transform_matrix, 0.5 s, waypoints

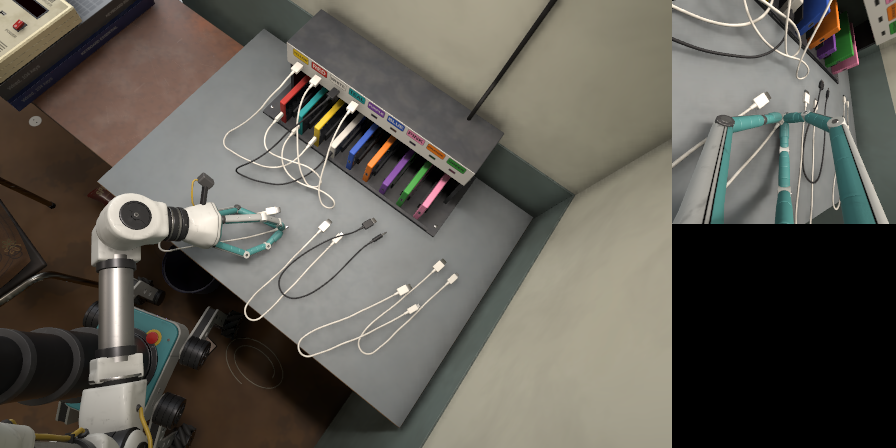R 402 -330 14, 42 -68 -60, -58 -71 40, 4, tips 0 -11 198, 6 3 197, -6 4 198. Base. Camera 180 -464 841, 32 3 -95, 33 -94 8
matrix: 0.696 -0.583 0.419 0.402 -0.184 -0.709 -0.681 -0.330 0.694 0.397 -0.601 0.014; gripper: 0.004; thumb: 0.000 -0.011 0.198; index: 0.006 0.003 0.197; middle: -0.006 0.004 0.198
base: 0.000 0.000 0.000

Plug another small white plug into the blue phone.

matrix: 0.696 -0.583 0.419 0.402 -0.184 -0.709 -0.681 -0.331 0.694 0.396 -0.601 0.028; gripper: 0.000; thumb: 0.000 -0.007 0.197; index: 0.003 0.002 0.197; middle: -0.005 -0.001 0.197
